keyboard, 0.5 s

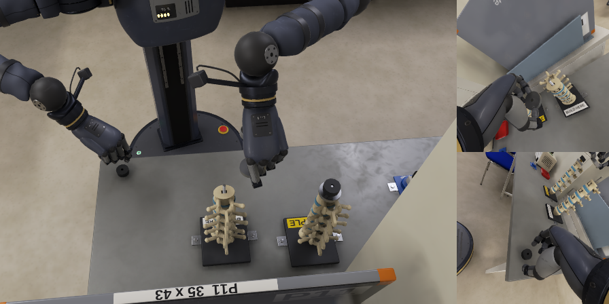R -277 861 583, 0 100 0, 93 0 -36, 31, tips 15 15 124, 15 78 125, 6 43 74, -10 41 66, -22 39 60. L 49 674 422, 0 100 1, -14 -1 99, 22, tips 16 -21 106, 17 -72 107, 6 -45 63, -10 -42 56, -22 -41 51. Base. Camera 926, 1 82 57, 100 -1 0

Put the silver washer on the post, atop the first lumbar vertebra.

R> x1 L> a44 s28 e2 x15
